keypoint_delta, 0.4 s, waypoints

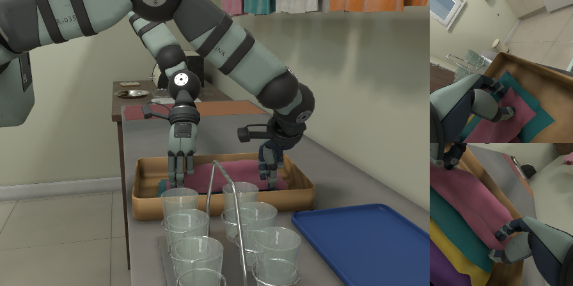R 109 312 763, 0 100 -1, -10 1 99, 28, tips 13 19 104, 20 60 105, 5 60 105, -8 34 56. L -75 314 763, -1 100 -2, -3 2 100, 29, tips 13 -18 104, 20 -60 105, 5 -60 105, -8 -34 55. Base. Camera 342, 0 29 96, 100 0 0

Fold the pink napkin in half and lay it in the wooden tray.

R500503496499499514502499485t500508500i500493500m500491500r500499500 L500503496501499484500500515t500493500i500509500m500510500r500500500 B500500500
